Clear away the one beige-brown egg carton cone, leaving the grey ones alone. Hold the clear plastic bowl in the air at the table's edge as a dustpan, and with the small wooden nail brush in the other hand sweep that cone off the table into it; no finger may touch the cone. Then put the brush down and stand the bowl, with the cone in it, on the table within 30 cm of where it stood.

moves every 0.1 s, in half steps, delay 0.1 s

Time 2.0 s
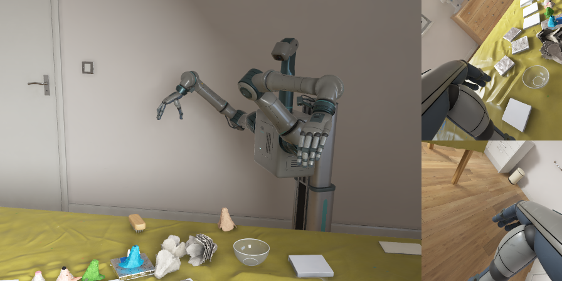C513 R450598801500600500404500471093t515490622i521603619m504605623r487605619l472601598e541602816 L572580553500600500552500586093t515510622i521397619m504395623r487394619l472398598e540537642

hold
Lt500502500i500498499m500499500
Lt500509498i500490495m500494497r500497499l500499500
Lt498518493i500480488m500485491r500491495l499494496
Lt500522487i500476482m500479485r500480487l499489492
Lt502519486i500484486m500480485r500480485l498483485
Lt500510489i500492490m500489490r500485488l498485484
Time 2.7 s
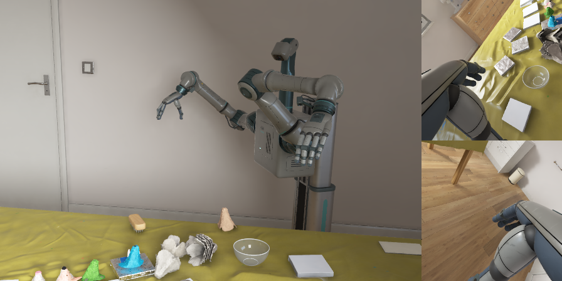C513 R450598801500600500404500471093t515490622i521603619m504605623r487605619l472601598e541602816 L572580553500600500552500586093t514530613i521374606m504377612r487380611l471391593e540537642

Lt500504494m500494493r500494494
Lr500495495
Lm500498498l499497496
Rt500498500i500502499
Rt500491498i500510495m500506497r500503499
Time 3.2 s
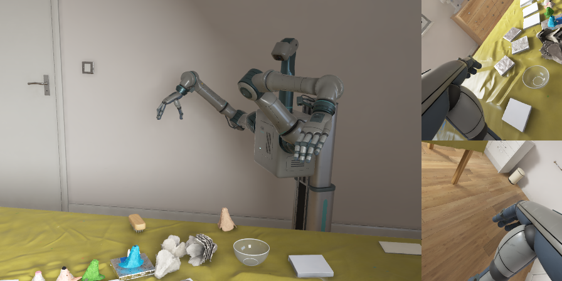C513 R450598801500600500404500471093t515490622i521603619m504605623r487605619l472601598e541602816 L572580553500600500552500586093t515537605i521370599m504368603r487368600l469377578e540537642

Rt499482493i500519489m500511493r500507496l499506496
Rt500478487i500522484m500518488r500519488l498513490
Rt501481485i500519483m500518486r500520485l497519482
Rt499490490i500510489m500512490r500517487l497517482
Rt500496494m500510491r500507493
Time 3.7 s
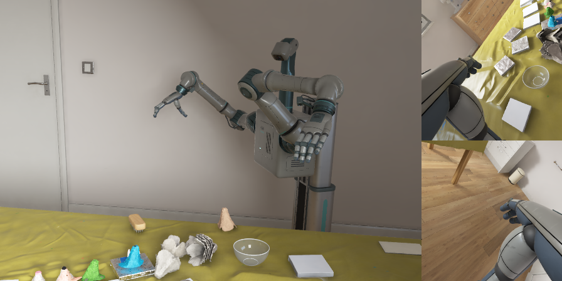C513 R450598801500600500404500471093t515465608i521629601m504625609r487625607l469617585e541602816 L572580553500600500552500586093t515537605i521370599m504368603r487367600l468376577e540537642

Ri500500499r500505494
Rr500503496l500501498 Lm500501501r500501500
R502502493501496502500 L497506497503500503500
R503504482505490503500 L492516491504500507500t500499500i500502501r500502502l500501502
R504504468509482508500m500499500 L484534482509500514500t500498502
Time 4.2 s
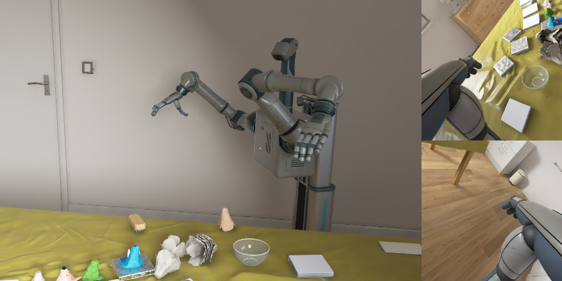C513 R450598800499600501405500469093t515463605i521630599m504632603r487632599l468624576e541602816 L572581552498600501552500586093t515537605i521370599m504369603r487368600l468376577e540537642

R505506456512474511500l500500501 L475552471512500521500t500493505i500504503m500502501r500503503l501502503
R508508451513470510500 L472564464515500527500t500496503i500501501m500501501
R509508448515470511500i500499501m500500501r500500501 L471570462517500530500t500489507i500505503m500504502r500503503l501502503
R509508448513470512500 L469572461519500531500t500498502i500500501m500501501r500502502
R508508451512470511500 L468572462517500530500t500490506i500504503m500503502r500503503l501502503
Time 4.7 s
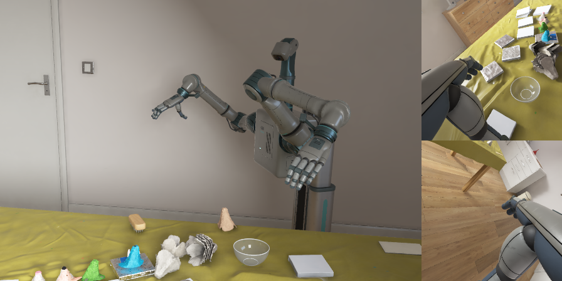C513 R452600787486598513417496444093t515463605i521630600m504632603r487632600l468624577e542605816 L563598543473595517552499585093t515528612i521375603m504372605r487372604l469379581e545537625

R507510452513470510500 L468572462517500530500t500503498i500502503m500503504
R508510451515470511500t500501500m500499500r500499501 L468574462517498530500t500499500i500499500m500499500r500503502l501502503
R508508451513470512500 L468572462517498530500t500495503i500501501m501500500
R508508451512470511500r500499500 L468574462517500530500t500501499i500503503m500504504r500503502l501502503
R507510452512470511500 L466574463517500530500t500502501i500505504m500505504
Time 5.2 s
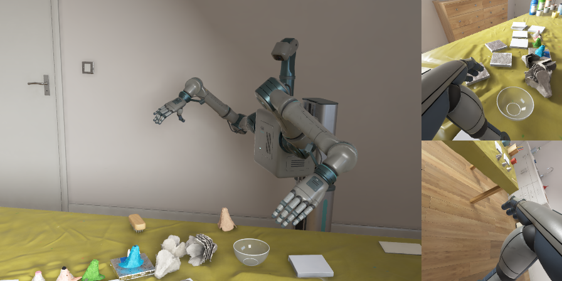C513 R453602775473594519435496424093t514464606i521629600m504631604r487631601l468624577e543607816 L554616534450581531552499585093t515524614i521376604m504372607r487376607l470382584e552542608

R508510451515470511500 L467572465516498528500m500504504r500502502l500502502
R506508458512474508500 L475558471512498524500t500498503i500501501m500500499l500501501
R506506466508480506500t501499499 L483540480509500516500t500490506i500504502m500502501
R503504482505488506500 L489520491504500507500t500497501i500502501m500501501
Lt500494502i500504502m500503502
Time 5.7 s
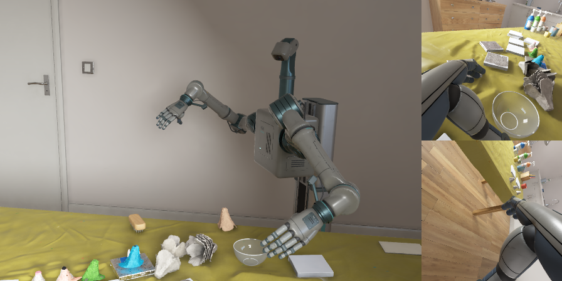C513 R455604764460589521454501411093t514465606i521629600m504631604r487631600l468624577e542606816 L546630527435564540552500585093t515522617i521381609m504377611r488378609l471384586e561553592

Lt501490504i500505503m500504502
Lt500505497i500498499m500500501
Ri500499501m500500501r500500501l501499501 L502500499t500508496i500498499m500499500r500501501
R502500493501496502500 L498504501t499509496l501501501
R503502482504488505500e503488503 L491510505t500502499i500499500m500501501r500502501l501500500
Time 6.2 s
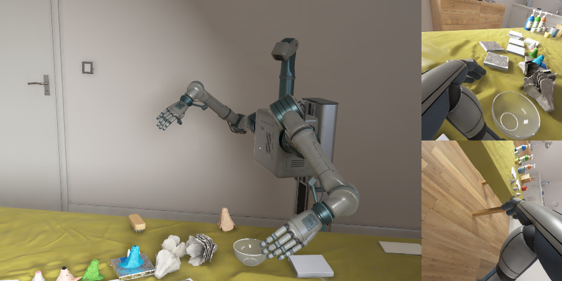C513 R455604763459589521456501410093t515464606i521629601m504631604r487631601l469623578e542606816 L546631527435564540552500585093t515525615i521382609m504379612r488379610l471384587e561553591

R505506469508480506500e504484505 L479520512t500498501i500499500m500501500r500504503l501504504
R508508459511474509500t501500500m500499500r500499500l500499501 L469530519t500493503i500501501m500502501r500505504l501505504
R508510454513472512500t501500500 L466532518t500495502i500505504m500505504r500504503
R508510451513470515500t501500500l500499502 L469532519t500497501r500503502l500503502
R508508454513470515500t499500500 L472528516i500504503m500504503
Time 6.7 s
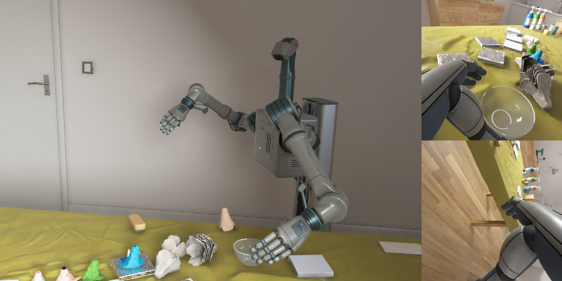C513 R456606752445582519478508403093t515464606i521628601m504630605r487630601l469622579e542603816 L538638531435564540552500585093t515520617i521385612m504383616r488384613l472389591e557555592

R508508457512470514500t499500500i500500501m500500501l500502498 L475524516t500501499i500502501m500501500r500503502l500504503
R508510457512470514500r500500501l500501499 L480520514t500498500i500504501m500502500r500506503l500505504
R506510458511470517500 L483518511t500499500i500507504m500506504r500507504l500506505
R508508459511470517500 L488512508t500489505i500511506m500511506r500513504l500510507
R508508459510470515500t500501500i500499500m500499500r500499500l500499501 Lm500510506r500511503l500509506
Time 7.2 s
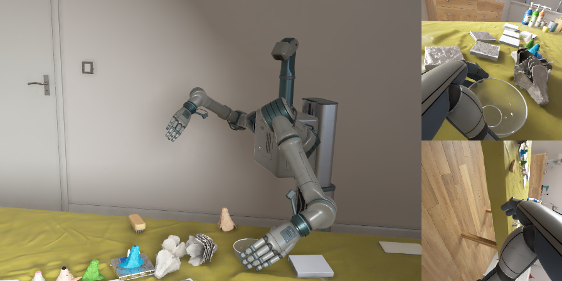C513 R457607741431572511502517401093t515464606i521628602m504630606r487630602l469622579e540602816 L533643535434564540552500586093t515518617i521391616m504388619r488391617l472395596e555556593

R508510459509472516500r500499500 Lt500491504i500510504m500511503r500509501l500508504
R506510461510472518500 L500500500t500503499i500498500m500510501r500506500l500505503
R506508461510472518500t501500500 Lt500507496m500505500r500505500l500501501
R507508462510472518500i500500501m500500501r500500501 Lm500505500r500504500l500501501
R506508466509474516500 Lt500498501i500502501m499500500r499500500l500499500
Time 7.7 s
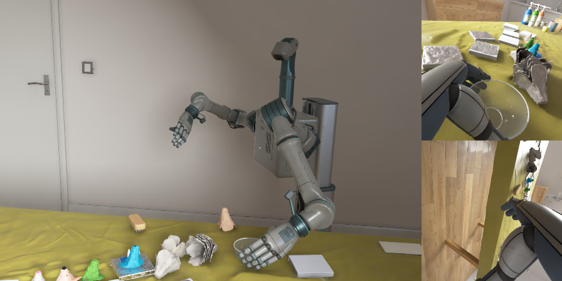C513 R459609729420559497524529407093t514466607i521627602m504629606r487629602l469622580e538599816 L533643535434564540552500586093t515516619i521395618m504402623r488404619l472405602e555556593

R504506473507478515500 Lt500490503i500505501m500501500r500499500
R503506482505486509500 Lt500496503i500507502m500503500r500501500l500502501
Lt500497501i500504501m500501500r500501500l500502501
R500500500500498500500 Lt500499500m500502500
Lt500493500i500504501m500502500
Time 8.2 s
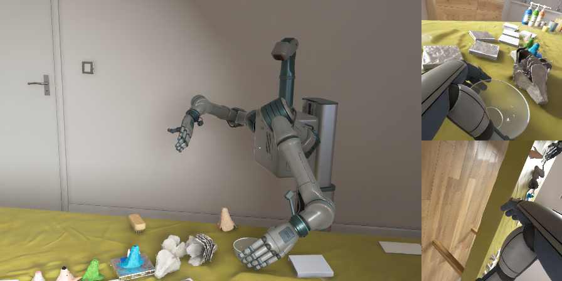C513 R459610724416552489534536413093t515466607i521627603m504629607r488629603l469622580e537597816 L533643535434564540552500586093t515512621i521398619m504405623r488405619l472406602e555556593

hold
Lt500494501i500505502m500503500r500501500
R499502493501496504500 L498494501t499496501m500504500
R501504483505488509500i500499500m500499500r500499500l500500501 L494482505
R504508473507480515500l501499501 L486464514500502500500i499507502
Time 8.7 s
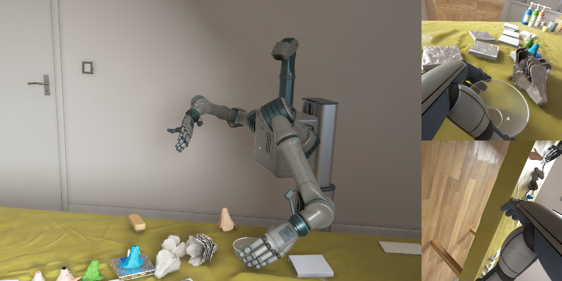C513 R459611722414550486536538415093t515466607i521627603m504629607r488629603l469622580e536597816 L533641535434564540552500586093t515510621i522398620m504406623r488406619l472406603e554555594

R504510468507474518500l500500501 L477446525500506500500
R504510465508470519500 L466434537500514500500
R505510462510468521500t500501501l500501499 L455428543500524500500
R505510462508470522500l501500500 L449438548503530500500
R505508462508470522500l500500501 L446452554503534500500
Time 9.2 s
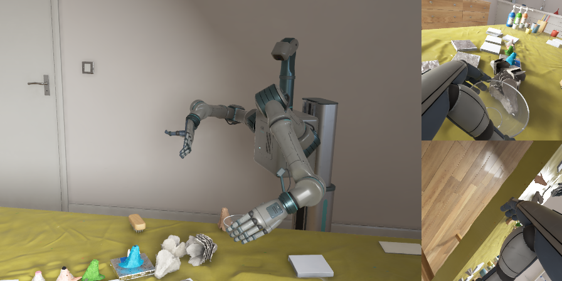C513 R460613713413537468548551429093t515466607i521626603m504628607r488628603l469622580e534593815 L524626544440565548562500578092t515510621i521398620m504406623r488406619l472406603e551547603

R506510464508470522500 L443470556500536500500
R504510465508470522500i500499501m500499501l500499501 L443484556500536500500
R503508463508470522500t500502502r500499501 L444494555501536502500
R503508463509470523500t500506504i500497502 L444500555501534502500
R503510463508470525500t500501500i500500501 L443502556500534500500
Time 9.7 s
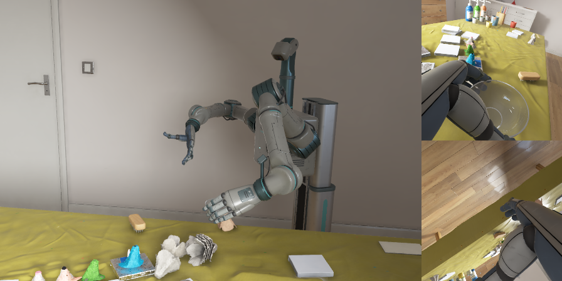C513 R462615701419521445552569450093t515469609i521625604m504627607r488627604l469620582e528585812 L508620562461564566586500551092t515510621i521398620m504406623r488406619l472406603e548543611

R502510465507472523500l500501498 L444502558502534499500
R503508466507472523500i500501500l501500501 L444504558502534499500
R503508463508472525500l500500501 L443508559500534500500
R503508463508472525500 L444522558500534500500
R503508463508474525500i500499500m500499501r500499501 L444538555501534502500
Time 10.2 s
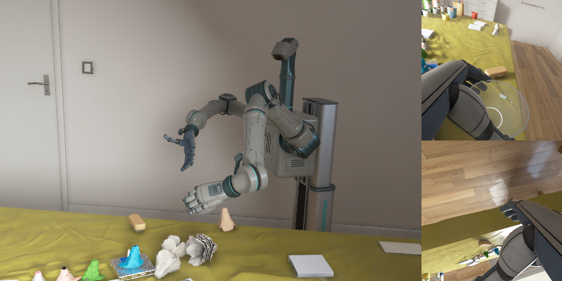C513 R463616691431510428546582467093t515468609i521625604m504627608r488627604l469620582e522579809 L495622577482564574597500524092t515510621i521398620m504406623r488406619l472406603e544545613

R502508465508474525500 L447550552503532500500
R502508465508474525500 L455558546500526500500
R504508465506474526500 L466556537500520500500e479538491
R503508466506474526500t500501500l501499501 L477542525500512500500
R502508465506474526500 L486532517
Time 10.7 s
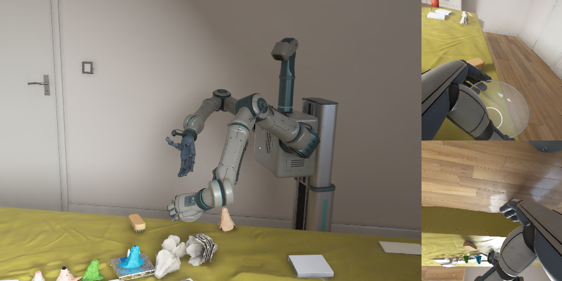C513 R464618681450501414531593483093t515468609i521624604m504626608r488626605l469620582e515573802 L484635589501564577600499499092t515510621i521398620m504406623r488406619l472406603e536555612

R502508465506474526500 L488530513
R501506467506476526500t501499500 L491528511500500500500
R502506472505480522500 L492524509t499497500i500505501m501503500
R502504480503486513500 L497516505
hold
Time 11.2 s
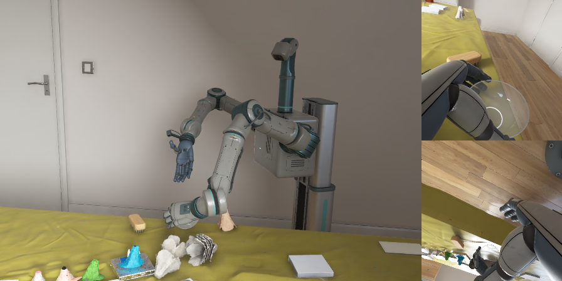C513 R465620672470497405512599493093t515469609i521625604m504626608r488626605l470619583e508571795 L481643592502564577600500498092t515510621i522399620m504406623r488406619l472406603e534560612

R500500500
hold
Lt498497500
Lt499498500i499502501m500501500
L500502500t500501500i500499500m500499500
R499502493501496507500 Lt500502499i500498499m500497500r500497500l500498499
R501504483502488514500t500501500i500499501m500499501r500499501l500501499 Lt499504498i500496497m500495500r500495500l500496498
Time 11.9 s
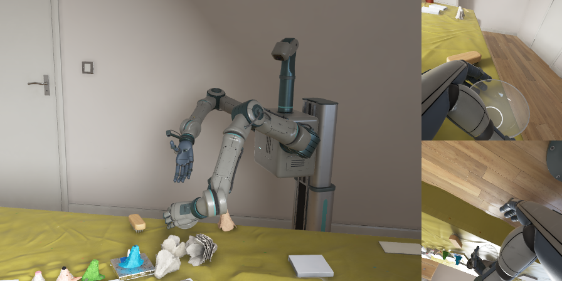C513 R465620672471497404511599494093t515469609i521625604m504626608r488626605l470619583e507571795 L481643592501564577600500498093t516511621i522397619m505406623r488406619l472406603e533560612

R501506473504482520500t500502501m500499500l500500501 Lt502511495i500488492m500483496r500483497l500486492
R501506467505478525500t500505503i500497502m500498501 Lt501515493i499483488m500481493r500477492l500482488
R502506465506476529500t499500500i500499500m500500501 L499494496t499511495i499490492r500482492
R503506463506476529500t500500499i500500501 L498486488t498505498i499496497m499489494r500489493
R502506462506476529500i500501500 L498470473r500496497l499496496
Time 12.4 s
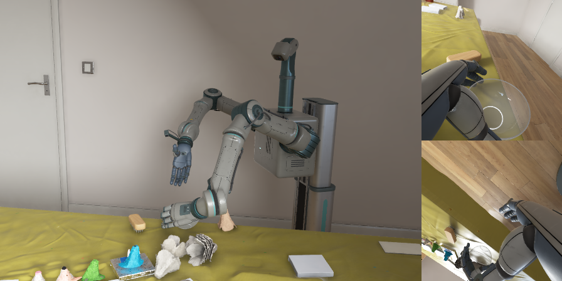C513 R466621664488497401492600498093t515472611i521622606m504624609r488625606l470619584e503571789 L481643592502564577600500498093t517523616i522381609m505386617r487384613l472389591e533560612

R503506463506476529500 L496452459498502501500
R503506463506476529500m500499500 L489450459494506505500m500499499
R503506461506478529500t500499499i500499500r500499501 L481458471485514510500t500499500i500501500
R503506461506480529500 L476472484480520514500
R503506461507480530500 L474482494479522515500l500501500
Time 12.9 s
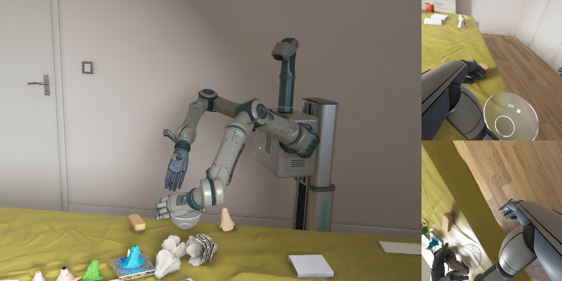C513 R468623654511503401465594499093t514472610i521623606m504624610r488625606l470619584e497571779 L478632583503568573600503493093t515525615i521382610m504380614r487380610l471385588e536559609

R503506461507480530500 L473490499479522515500
R503506461506480532500t501500500m500499501l500499501 L473494505479522515500i500499500m500501501r500501501l500501501
R502506459506480532500i500500501 L472498508479520515500i500500501l500502502
R504504458507482533500 L474500509477522517500
R506504458509484532500 L475500508477522517500l500499500
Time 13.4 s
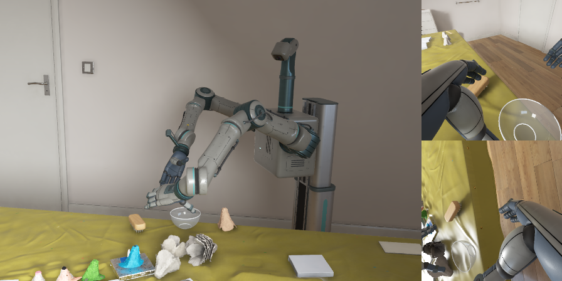C513 R470625642528516405438578494093t515471610i521622606m504623611r488624607l470618585e493566764 L471630583505584555594514469093t514524615i521382610m504381614r487381611l471387589e534560610

R506504458507484533500t500500501i500499501r500499501 L474498509479522515500t501499500i500501500l500499499
R506504458507484533500 L474498509479520515500
R506504458507484533500 L472498508477522517500
R506504458507486533500 L475498508479522515500
R508504457506486535500i500499500m500499501r500499500l501499501 L475500508479522515500t501500500m500501501r500501501l500499499
